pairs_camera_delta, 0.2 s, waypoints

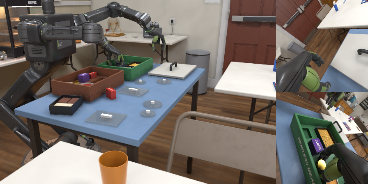R -140 -157 1536, 0 96 29, 98 -6 20, 24, tips 16 27 124, 24 64 125, 6 68 125, -10 43 56, -22 42 51. L 136 -285 1684, 1 94 34, -82 20 -54, 57, tips 15 -11 124, 23 -82 125, 6 -83 126, -10 -40 66, -21 -39 60. Base. Camera 417, -1 -94 -34

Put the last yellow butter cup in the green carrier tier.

R: position x=+0 y=+0 z=+1 rotation rx=+0.0 ry=-0.1 rz=+0.0 grip=-14 thumb thumb_x=+0 thumb_y=-1 thumb_z=+0 index index_x=+0 index_y=-1 index_z=+0 middle middle_x=+0 middle_y=-1 middle_z=+0 ring ring_x=+0 ring_y=+0 ring_z=+0 little little_x=+1 little_y=-1 little_z=+0 | L: position x=+0 y=+0 z=+0 grip=-10 thumb thumb_x=+0 thumb_y=-5 thumb_z=+0 index index_x=+0 index_y=+5 index_z=+0 middle middle_x=+0 middle_y=+5 middle_z=+0 ring ring_x=+0 ring_y=+0 ring_z=+0 little little_x=+0 little_y=-1 little_z=-1 | base forward=+0 left=+0 turn_left=+0.0
